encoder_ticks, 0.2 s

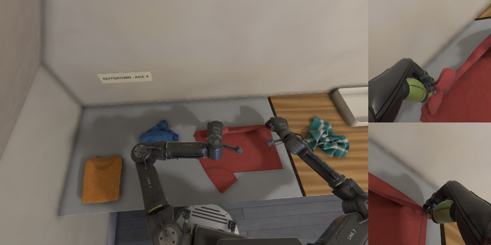R joints 86 46 -94 92 41 -36 56, 653 -176 47, 37 11 -92, 89 26 39, 0, tips 15 41 125, 21 53 126, 4 51 126, -12 47 122, -27 49 109. L joints 81 38 -78 119 32 -88 78, 533 104 92, 31 1 -95, -95 -2 -31, 0, tips 15 -39 125, 22 -51 126, 5 -48 126, -12 -47 122, -27 -49 109. Torso joints 263. Base. Camera 121 188 920, 45 10 -89, 22 -98 0
3028,2571,977,3090,2517,1637,2684,0,15,41,125,21,53,126,4,51,126,-12,47,122,-27,49,109,2968,2477,1157,3397,2415,1048,2935,0,15,-39,125,22,-51,126,5,-48,126,-12,-47,122,-27,-49,109,263,0,0,2048

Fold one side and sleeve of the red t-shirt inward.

2998,2591,997,3118,2448,1649,2723,0,20,76,106,19,31,116,5,41,120,-12,47,122,-27,50,109,2949,2474,1143,3433,2377,1026,2964,0,20,-75,106,18,-29,115,5,-38,120,-12,-47,122,-27,-49,109,263,0,0,2048
